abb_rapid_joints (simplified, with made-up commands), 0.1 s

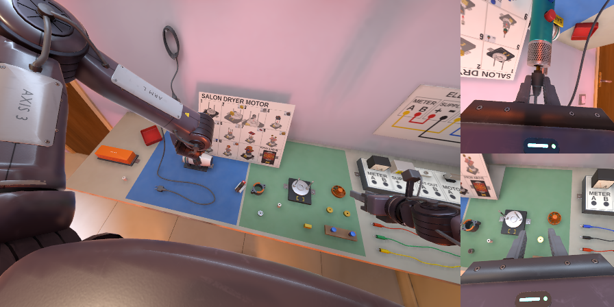R joints -14 118 -32 130 -1 -17 107, 430 -355 226, 61 11 -79, 17 -99 0, 39. L joints 114 23 -145 114 -71 -52 -145, 559 280 277, 77 43 -47, -49 87 0, 20. Torso joints 854. Base. Camera 127 14 756, 57 13 -81, 21 -98 0
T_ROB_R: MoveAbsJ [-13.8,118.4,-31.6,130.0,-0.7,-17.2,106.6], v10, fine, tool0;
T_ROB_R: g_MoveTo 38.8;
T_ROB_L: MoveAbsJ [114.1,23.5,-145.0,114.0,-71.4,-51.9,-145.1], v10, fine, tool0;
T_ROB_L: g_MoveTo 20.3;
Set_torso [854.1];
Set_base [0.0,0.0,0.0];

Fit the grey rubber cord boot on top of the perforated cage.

T_ROB_L: MoveAbsJ [112.0,24.8,-143.7,113.0,-71.5,-53.6,-146.5], v100, fine, tool0;
T_ROB_L: g_MoveTo 10.7;
Set_base [0.0,0.1,0.0];
